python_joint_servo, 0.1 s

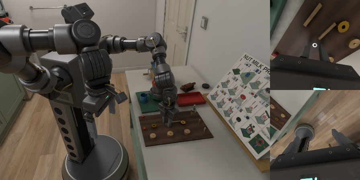R joints -17 142 34 109 -76 48 139, 423 -387 344, 0 0 -100, 0 -100 0, 110. L joints 105 -7 -127 74 -56 24 54, 568 9 22, 0 0 -100, 87 -50 0, 28. Torso joints 643. Base. Camera 686 -755 768, -31 77 -56, 93 36 -2
right.servo_j([-0.294, 2.484, 0.594, 1.896, -1.330, 0.841, 2.426])
right.gripper.move(0.110)
left.servo_j([1.830, -0.124, -2.208, 1.295, -0.981, 0.418, 0.939])
left.gripper.move(0.028)
torso.move(0.643)
base.move(0.000, 0.000, 0.000)

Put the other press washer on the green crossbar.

left.servo_j([1.825, -0.117, -2.208, 1.297, -0.973, 0.415, 0.929])
